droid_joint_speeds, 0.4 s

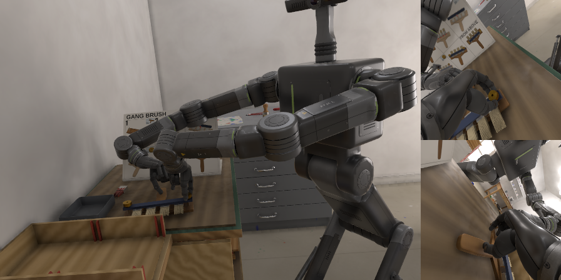R joints 72 42 -85 42 136 -107 -144, 465 -312 45, 1 47 -88, -72 61 32, 19, tips 14 23 124, 15 71 125, 6 43 74, -10 40 66, -22 39 60. L joints 77 -14 -82 40 109 -76 -77, 444 -187 60, 0 -1 -100, 57 82 -1, 18, tips 14 -30 124, 24 -64 126, 6 -62 125, -10 -43 56, -22 -42 51. Torso joints 330. Base. Camera 822 660 473, -48 -84 -25, -85 52 -10

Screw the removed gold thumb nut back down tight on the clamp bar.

[0.00, 0.00, 0.00, 0.00, 0.00, 0.00, 0.00, 0.64, 0.000, 0.000, 0.000, 0.000, 0.000, 0.000, 0.000, 0.000, 0.000, 0.000, 0.000, 0.000, 0.000, 0.000, 0.000, 0.05, 0.42, -0.25, 0.90, -0.28, 0.80, 1.38, 0.76, -0.005, 0.034, 0.008, 0.003, -0.026, 0.005, 0.000, -0.020, 0.006, 0.000, 0.000, 0.000, 0.000, 0.000, 0.000, -0.003, 0.000, 0.000, 0.000]
